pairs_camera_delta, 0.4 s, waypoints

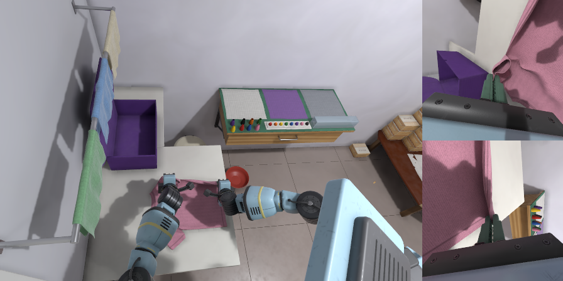R 39 210 1206, -18 -21 96, 1 -98 -22, 4. L -188 173 1114, -19 -21 96, -2 98 21, 3. Base. Camera 1139, 13 -55 -82

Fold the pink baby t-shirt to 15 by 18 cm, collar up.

R: position x=+0 y=+6 z=-1 rotation rx=+0.1 ry=+0.1 rz=+0.0 grip=+2 | L: position x=+4 y=+43 z=-13 rotation rx=+0.0 ry=+0.1 rz=+0.0 grip=-3 | base forward=+0 left=+0 turn_left=+0.0
